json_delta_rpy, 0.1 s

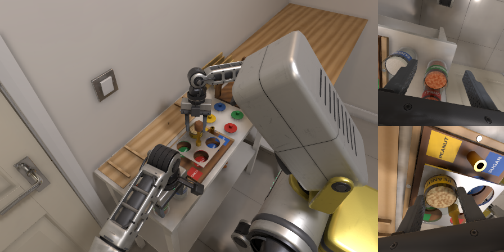R 465 -173 81, -13 21 -97, -86 -51 0, 53. L 337 135 115, 0 0 -100, -1 100 0, 76. Base. Camera 92 358 777, 42 -55 -72, -80 -59 -2

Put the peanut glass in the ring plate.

{"right": {"grip": 0.60}}
